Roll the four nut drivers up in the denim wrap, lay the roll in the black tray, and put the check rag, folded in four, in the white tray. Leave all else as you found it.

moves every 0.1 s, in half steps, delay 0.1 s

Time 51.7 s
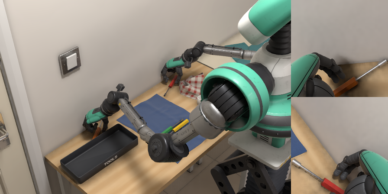C538 R525801659493600502407493536032t515524624i524570626m506571625r490540567l478539559e625740612 L443802574500600500598500478033t515477624i524429626m506429625r490460566l479461560e511748495

R500510500
hold
hold
hold
R502502499499500496500 L500502500
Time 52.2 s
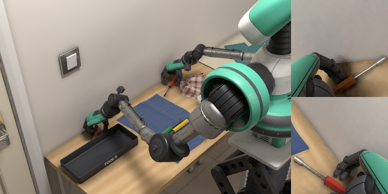C538 R525803659493600503407493536032t515523624i524570626m506571625r490540567l478539559e624740611 L443804574500600500598500478033t515477624i524429626m506429625r490460566l479461560e512749496

R504504499498500494500 L500504500
R504506499498500492500 L500506500
R504506499498500492500 L500504500
R504506499498500494500t500497501 L502506499
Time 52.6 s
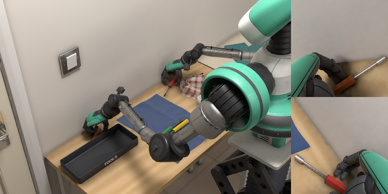C538 R525804658497600501407497536030t515526624i524570626m506571625r490540567l478539559e623740612 L443804574500600500598500478033t515477624i523429626m506429625r490460566l479461560e512749496

R504506499498500494500t500496501 L502506499500502500500
hold
Rt500499501i500496500m500498501 L500506500t500498500i500504499m500503500
R504506501t500507500i500491499m500492500 Lt500492500i500510499m500508500
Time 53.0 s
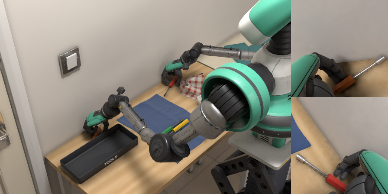C538 R526804658500600500407500536030t515525624i524570626m506571625r490540567l478539559e621739612 L443804574499600500597501478033t515477624i523429626m506429625r490460566l479461560e512749495

Rt500511500i500487500m500488500 L500508500t500489500i500513500m500512500
Rt500504499i500498499m500498499r500500499 Lt500488500m500511500
Rt501513496i499495498m500496498r500500498l501500499 L498508499t500489500m500505500
Rt502521493i498491497m499491496r500500497l501500497 L498508499t500499499m500501499
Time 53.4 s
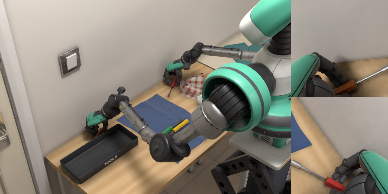C538 R527804658500600500407500536017t515530624i524562625m506563625r490540566l478539559e622739612 L444804574500600501597500477015t515472625i524441626m506440626r490460566l479461560e512749496

Rt502523492i498488497m499489496r500500497 L498508499t501491497i499504499m500504498r500500499l500500499
Rt502521493r500500497l500500497 Lt502483494i499508497m500508496r500500497l500500497
Rr500500497 Lt502477492i498510496m499510495l501500497
Rr500500497l500500498 Lr500500497
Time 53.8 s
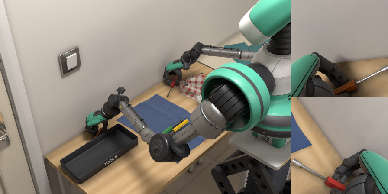C538 R526804658500600500407500536012t515533624i523560625m506561624r490540562l479540556e622739612 L443804574500600500597500478013t515470624i524443625m507441625r490460564l479461558e512749495

Rr500500497l501501498 Lt502478493i498510496m499510496r500500497l501499498
Ll500500498
Rr500501497l500501498 Lr500500497l500500498
R499502502 Lr500500497l500500498
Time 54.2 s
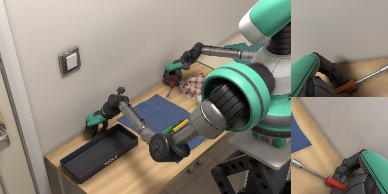C538 R526804658500600500407500536012t515533624i523560625m506561624r490540559l479541553e622739612 L443804574500600500597500477012t515470624i523443625m506442625r490460561l479460555e512749496

R501486502 L499502498
R500464500r499501499l500501499 L499496498r500499497l500499498
R505438496 L499492498
R509420489 L500488500
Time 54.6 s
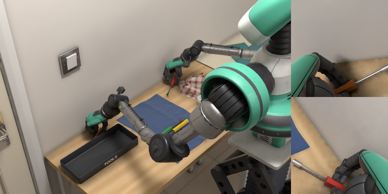C538 R526799658500600500407500536011t515534624i523560625m506561624r490541557l478541552e623739613 L443804574500600500597500478012t515470624i523443625m506441625r490459558l479460553e512749495

R512418476498502499500r500501499l500500499 L500488500r499499499l500499499
R509426460494504495500 L500486500
R499456432493510490500 L500488500
R487488406489516484500 L500488500r500499499
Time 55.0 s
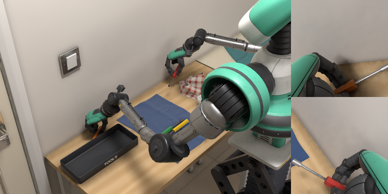C538 R528783652502600499408502539011t515534624i523560625m506561624r490542556l478542551e629737615 L443801574500600500597501478012t515470624i523443625m506442625r490458557l478459552e511749495

R481510391489518482500 L499488498
R479512392488520481500 L501484498
R479512392488520481500 L501484498
R479510392489518482500 L501482498
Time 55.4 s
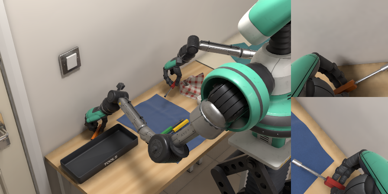C538 R525785630514599490415517550011t515534624i523560625m506561624r490542556l478542551e624740612 L443799574500600500597501478012t515470624i523443625m506441625r490458556l478459551e511748494

R482512393489518482500 L501482498
R480512393487520483500e449512469 L503482497
R480514393489520482500 L503482497
R480514395489518482500 L502482499
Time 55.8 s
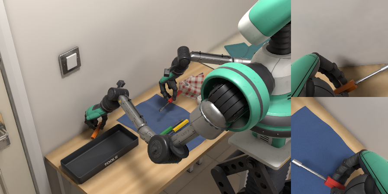C538 R521787607523595478426531560011t515534624i523560625m506561624r490542556l478542551e614744605 L444795574499600500597501478011t515469624i523443625m506442625r490458556l478459551e511748494

R483522405489516482500 L504484499
R487532420490514486500 L508486500
R492548452 L514488498499502498500
R496558480499504496500 L516488499499504498500
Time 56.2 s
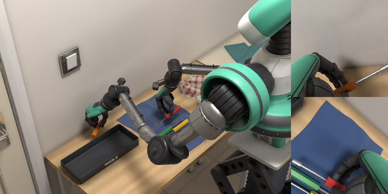C538 R518793588530590469437543565011t515534624i523560625m506561624r490542556l478542551e604746596 L445792573500600500597500478011t515469624i523443625m506442625r490458556l478459551e511749493

R501552496 L519490501500504500500
R500536500500500500500t501515495i499492497m500493497r500501500 L518492499500504500500
R501518502t500505498i500497499m500498499 L518492499500504500500
Rt500499500i500501500m500501500r500499500 L518490499500504500500
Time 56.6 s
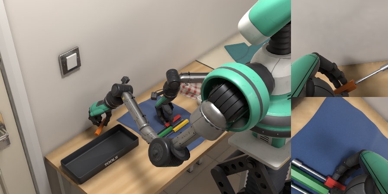C538 R518802587531590468438544565011t515534624i523560625m506561624r490543556l478542551e603748593 L449790573500600500597500475011t515469624i523443625m506442625r490458556l478459551e511749491

Rt500499500i500502500r500499500 L518492499500504500500
Rt500499500i500503500m500502500 L518494499500504500500
Rt500499500i500504500m500503500 L521496500500506500500
R500498500t500497500i500505501m500504500 L523498502500506500500
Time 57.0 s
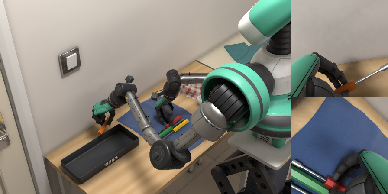C538 R518803587531590468438544565015t515531624i523561625m506562624r490542556l478542551e604748593 L452789573500600500596500472011t515469624i523443625m506442625r490458556l478459551e512750489

R499480502i500506501m500503500 L525500501499506498500
R499460504501498502500i500506501 L525502501499506498500
R508448506499488504500t500493500i500509500m500507501r500500503l500499504 L525500501500506500500
R523448508500478508500t500491500i500508500m500508501r500499504l500499503 L525500501500504500500
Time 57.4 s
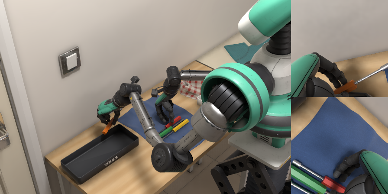C538 R518797587530590469437543564023t515529624i523567626m506566624r490542556l478542551e604747594 L458789573500600500595500467011t515469624i523443625m506442625r490458556l478459551e514751487

R536464508501470510500m500507501r500499507l501498505 L525500501500504500500
R543482506501466512500l500500503 L532500501500508500500
R547492505501464512500r500499504l500501503e563500532 L557500502500514500500
R547492505499464513500r500500502l500500502 L586502502500520500500
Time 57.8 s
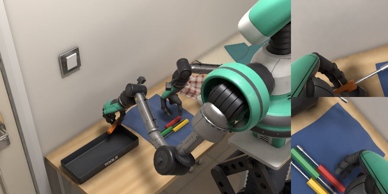C538 R525791589529593477421537549039t515520624i523574625m506573625r490541563l478540556e613748599 L464789574500600500593500463011t515469624i523443625m506442625r490458556l478459551e515753485

R547492505499464513500r500500502 L603502504500522500500e522512467
R547494505499464513500 L605502503500524500500
R547494505501464512500l501500501 L603502504499524498500
R547494505499464513500 L603504504499524498500
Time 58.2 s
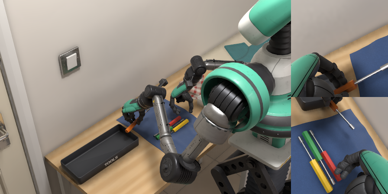C538 R535789591525596485408528526039t515520624i523574625m506574625r490540566l478540558e627747605 L485789574500600501586501448011t515469624i523443625m506442625r490458556l478459551e520755479

R545492506499464513500l500500501 L606502505499524498500
R545492506499464513500l500499501 L605502503500524500500
R547492505501464512500 L599504505500524500500
R548494507501464512500 L588512504499522498500
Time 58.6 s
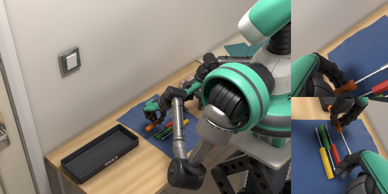C538 R544788592519598492402519501039t515520624i523574625m506574625r490540566l478539559e640744609 L507790575500600500575500434011t515469624i523443625m506442625r490458556l478459551e525757475

R548494507499464513500 L561528503499514498500m500511495
R548494507499466513500 L530544502
R546494508499466513500 L508546500500502500500e502500493
R546494508501464512500 L502534499t501484495i499508497m499508496
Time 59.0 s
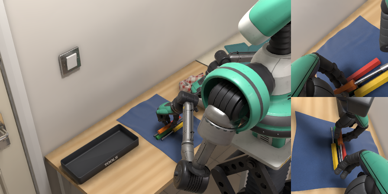C538 R554787594511599497404510476039t515520624i523574625m506574625r490540566l479539559e653738612 L518797576500600500569500428011t515469624i523443625m507442625r490458556l478459551e529759473

R546494508501464512500 L498516499t500495499i500503499m499503499
R546494508499466513500 L500504500t500501500i500499500m500499500
R539494505499470511500 Lt500501500i500498500m500498500
R531496506500476506500 Lt500501500i499498500m500498500
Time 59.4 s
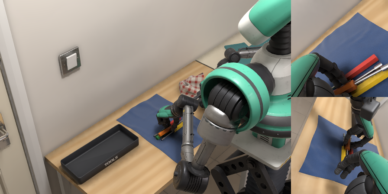C538 R563785595502600500412502452039t515520624i523574625m506574625r490540566l479539559e663729614 L518800576500600500569500428014t515471625i524442625m506441625r490458556l478459551e529759472

R518498503 Lt500502500i500497500m500497500
R504498501501496502500 L498500499t500505500i500493500m500493500r500501501l500501501
R500500500 Lt500504500i500493500r500503503l500501504
R500500500 Lt500501500r500502506l500501503
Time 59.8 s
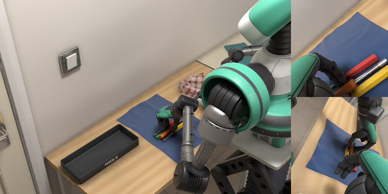C538 R566785596500600500417500445039t515520624i523574625m506574625r490540566l479539559e667726614 L517800576500600500569500428023t515474625i523437625m506436625r490458557l478459552e529759472

Lt500498500l501501506
Lr500500503
L500496500r500500502l501501504
R499498498 L501478502r500500502
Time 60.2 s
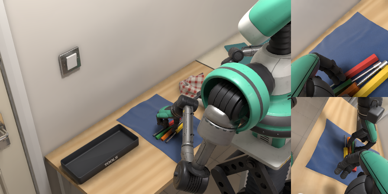C538 R566785596500600500417500445039t515520624i523574625m506574625r490540566l479539559e667726614 L517800575500600500569500428025t515474625i523434625m506433625r490460562l479461558e529759472

R501494498499500498500 L498454501r500500502
L486440487r500500502
L473440470500504500500t500502500i501497500m500497500r500500502
R499500498 L469456459500514500500t500507500i501492500m500493500
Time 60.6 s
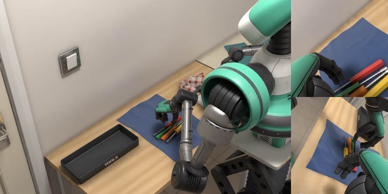C538 R566784596501600500417501445039t515520624i523574625m506574625r490540566l479539559e667726614 L516791574500600500569500428025t515473625i523434625m506433625r490460565l479461559e528758472

L477476457500524500500m500493500
L492492465498532501500
L507498473498536501500
L512500478500536500500
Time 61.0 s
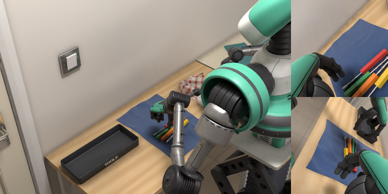C538 R566784595501600500417501445039t515520624i523574625m506574625r490540566l479539559e667726614 L512786566500600500554500416039t515480625i524426625m506426625r490460566l479461559e521753462

L513500480499538498500
L513502480499538498500
L512500478500538500500
L512500478500536500500
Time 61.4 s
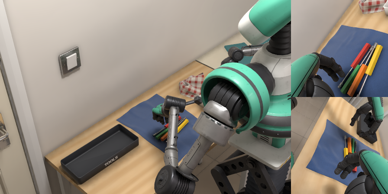C538 R566784595501600500417501445039t515520624i523574625m506574625r490540566l479539559e667726614 L515786562500600500530500405039t515480625i524426625m506426625r490460566l479461559e515746455

L513500480500536500500
L513500480499538498500
R499500498 L512500478499538498500
R494500485500496500500 L512502478500538500500
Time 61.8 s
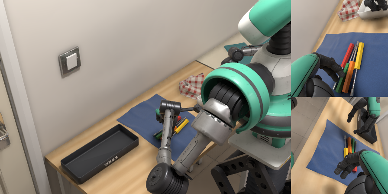C538 R566784595501600500417501445039t515520624i523574625m506574625r490540566l479539559e667726614 L518786557500600499503499400039t515480625i524426625m506426625r490460566l479461559e510739450

R487502468500492500500 L513502480502538499500
R476504446500488500500 L513500480499538498500
R472508431500484500500 L510500478499536498500
R468508426500484500500 L512500478500538500500
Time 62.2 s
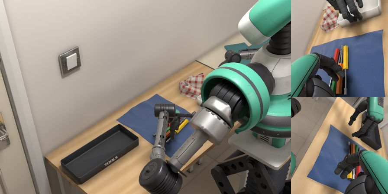C538 R562785587501600500420501439039t515520624i523574625m506574625r490540566l479539559e663730614 L520786553500600500475499403039t515480625i524426625m506426625r490460566l479461559e505731447

R471506429500484500500 L512502478500538500500
R478504444500488500500 L513500480500538500500
R485504463500492500500 L513500480500538500500
R493502483499496502500 L513500480499538498500
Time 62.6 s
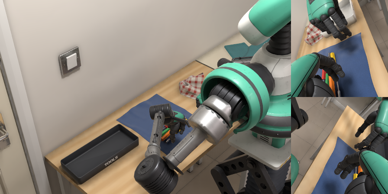C538 R557787574501600500427501432039t515520624i523574625m506574625r490540566l479539559e654738611 L523787548499600500450500413039t515480625i524426625m506426625r490460566l479461559e502727446

R498500494 L513500480499536498500
L511502482500530500500
R500498500500500500500 L509502487500524500500
L504500493498514501500
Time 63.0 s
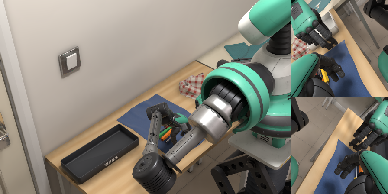C538 R556787573500600500428500431039t515520624i523574625m506574625r490540566l479539559e653739611 L525787544500600500431500428039t515480625i524426625m506426625r490460566l479461559e501725447

hold
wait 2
R500500500
R500504500 L499502498
R499518504 L496518495
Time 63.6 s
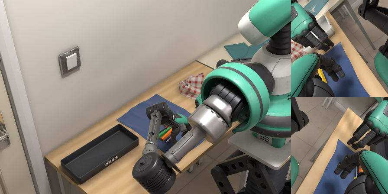C538 R556787573500600500428500431039t515520624i523574625m506574625r490540566l479539559e653739611 L526787544500600499428499431039t515480625i524426625m506426625r490460566l479461559e500726447

R500534508 L493536491502500499500
R500552508 L495552491
R500560506 L496560493
R499552504 L498554494
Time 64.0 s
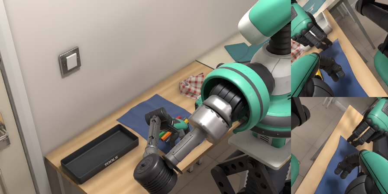C538 R556794574501600500428500431039t515520624i523574625m506574625r490540566l479539559e653740610 L525793542500600500428500431039t515480625i524426625m506426625r490460566l479461559e501727447

R501538502501500502500 L498538499
R502530499 L500528500
R502524499 L502524499
R500514500 L500514500
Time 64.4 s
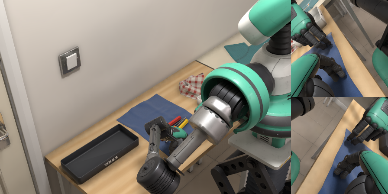C538 R556803575500600500428500431039t515520624i523574625m506574625r490540566l479539559e653742608 L524803542500600500428500431039t515480625i524426625m506426625r490460566l479461559e503730448

hold
Rm500501500 Li499500500
Ri501500500
Rt501500501
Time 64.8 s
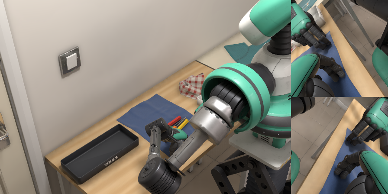C538 R556804575500600500428500431039t515519624i523574625m506573625r490540566l479539559e653742607 L525804542500600500428500431039t515480624i524426625m506426625r490460566l479461559e504731448

hold
Rt500501501 Lt501500500
L500508500
Rt500503500i500497500m500497500 Lt501497500i500502500m500503500
R500510500t500506500i500495500m500495500 L500510500t500495500i500504500m500505500
R498510499 L501510502
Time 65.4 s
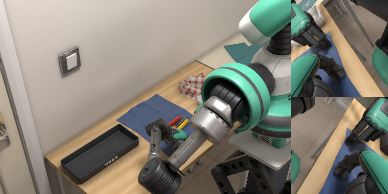C538 R556803575500600500428500431038t515520625i524573625m506573625r490540566l479539559e653742607 L525804542500600500428500431039t515481624i523427625m506427625r490460566l479461559e504731448

Rt500501500i499495500m500495500 L501510502i500504500m500505500
R497510497i500495500m500495500 L502510501t501495500i500504500m500505500
R497510497i500495500m500495500 L502510501t501495500i500504500m500505500
R497510497i500495500m500495500 L503510503t501494500i500504500m500505500
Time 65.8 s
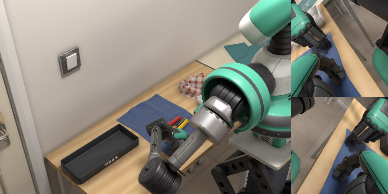C538 R556803574500600501428501431034t515518625i524566625m506566625r490540566l479539559e652743607 L525804543500600501428500431032t514479625i524430625m506434625r490460566l479461559e504731448

R497510497i500494500m500495500 L503510503i500504500m500505500
R497510497i500494500m500495500 L502510501t501498500i500504500m500505500
R497510497i500494500m500495500 L502510501i500505500m500505500
Ri500493499m500495500 L502510501i500505500m500505500
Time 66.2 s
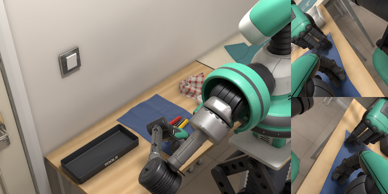C538 R555803574500600500428500431029t515516625i524561626m506560625r490540566l479539559e651743607 L526804543500600500428500431026t514478625i524433625m506440625r490460566l479461559e504732449

R499510498i499493499m500495500 L502510501i500505500m500505500
R499510496i499493499m500495500 L502510501i500506500m500505500
R499510496i499493500m500495500 L502510501i500506500m500505500
R498510499i500493500m500495500 L502510501i500506500m500505500
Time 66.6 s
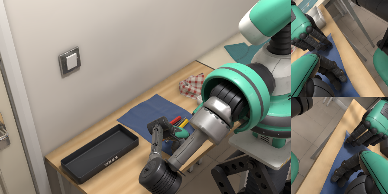C538 R554803573500600500428500431023t514516625i524556626m506554625r490540566l479539559e651744607 L526804544500600501428500431021t515479625i524438626m506446625r490460566l479461559e504733449

R499510498i500492499m500495500 L502510501i500501500m500505500
R499510498i500493498m500495500 L502510499t500496500i500501500
Rt501516498i498494498m500496498r500500499l500500499 Lt501486497i499506498m499504497r500499499l500500499
Rt502527495i497492497m499493495r500500497l501500497 Lt502476494i498511497m499508495r500500497l500500497
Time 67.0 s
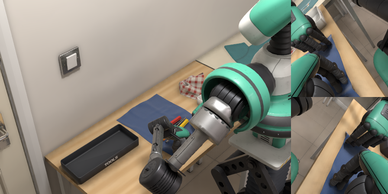C538 R553803572500600500428500431016t515516625i524547625m506548626r490540566l479539559e650744606 L527804545500600501428500431016t515478625i524442626m506451626r490460566l479461559e504733450

Rt503534491i496489495m499489493 Lt503471491i497514495m499511494l501500497
Rt503526492m499490495r500500497l501501497 Lr500500497
Rr500500497l501501498 Li498510496r500500497l501499498
Rt502522492m500492496l500500498 Lt502481493m500510495l501500498
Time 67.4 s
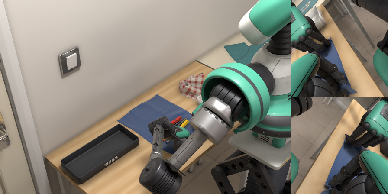C538 R553804572500600500428500431000t516531623i525544624m505543622r490540562l479540556e650744606 L528804545500600501428501431000t515464623i522448624m504454624r490460562l479461556e505734450

Rt502523492r500500497l500500498 Li498511496r500500497l500500498
Rt502524492l500500498 Lt502480492m500511494l500500498
Rr500501497l500501498 Lt502479492i498512496r500499497l500500498
R502506499l500501498 Ll500499498
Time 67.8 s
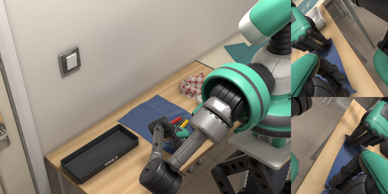C538 R553804572500600500428500431000t516532623i525544624m505543623r490540559l479540553e650744606 L528804545500600501428501431000t516464623i523449625m506454624r490460559l479461554e505734450

R503494497 L496496499r500499498
R505480494t502524491r499501498l500501499 L496482499t502478491i497512495l500499499
R509466489l500501499 L501466498r499499499l500499499
R513460488 L509456493t502477491
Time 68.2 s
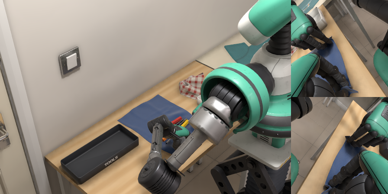C538 R554801572500600500428500431000t516532624i525545624m505543623r490541557l478541552e650744607 L527802545500600500428500431000t516464623i524451625m506454625r490459557l479459552e504733450

R500452500496500495500r500502499 L499450502495500497500r500499499l500499499
R479446523491500490500 L481446520491500492500r500499499
R462448540488500487500 L463448538488500489500r500498499
R452456549485500485500 L454454549485500485500
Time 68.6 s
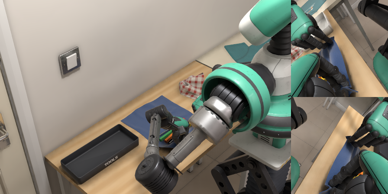C538 R553791573504600496428500431000t516532624i525545624m505542623r490543556l478542551e649742609 L525791546503600497428500431000t516464623i525451625m506454625r490458556l478458551e502730451

R445468555485500484500 L447464555483500484500
R444480558482500482500 L444478558482500482500
R444496560480500481500 L444496560480500481500
R444512558479500479500 L444512560477500479500
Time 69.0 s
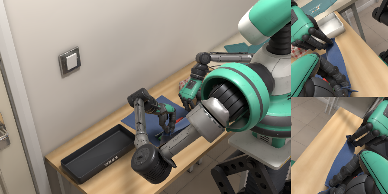C538 R542785584516597484428500431000t516533624i525545624m505542623r490543556l478542551e635741612 L515785558516598485428501431000t516464623i525451625m506454625r490457556l478458551e499735466

R448528552479500479500 L449526554476500480500
R455538546479500479500 L455536546477500479500
R467542539480500481500 L464542535478500481500
R475540530482500482500 L472540527481500485500
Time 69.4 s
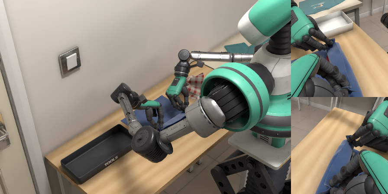C538 R532791594531590468428500431000t516533624i525545624m505542623r490543556l478542551e615739610 L505790568531590469428501431000t516464623i525451625m506454625r490457556l478458551e499738489

R481538522487502485500 L481538520484500488500
R486532517490502488500 L485534515488500489500
R493520510496500493500 L491522507492500494500
R497508503499500496500
